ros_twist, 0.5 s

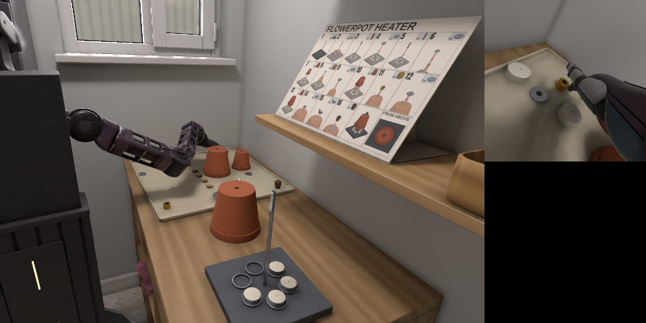R 320 -698 812, 16 -14 -98, 3 -99 15, 4, tips 47 87 62, 19 96 101, 3 110 99, -12 99 99, -34 103 71. Base. Camera -887 -108 1319, 79 -50 -37, -52 -85 5

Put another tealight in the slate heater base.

twist: {linear: {x: 0.008, y: -0.016, z: 0.053}, angular: {x: -0.11, y: 0.22, z: 0.35}}
gripper: {position: 0.003}
thumb: {thumb_x: 0.000, thumb_y: 0.000, thumb_z: 0.000}
index: {index_x: 0.000, index_y: 0.000, index_z: 0.000}
middle: {middle_x: 0.000, middle_y: 0.000, middle_z: 0.000}
ring: {ring_x: 0.000, ring_y: 0.000, ring_z: 0.000}
little: {little_x: 0.000, little_y: 0.000, little_z: 0.000}
cmd_vel: {linear: {x: 0.000, y: 0.000}, angular: {z: 0.000}}
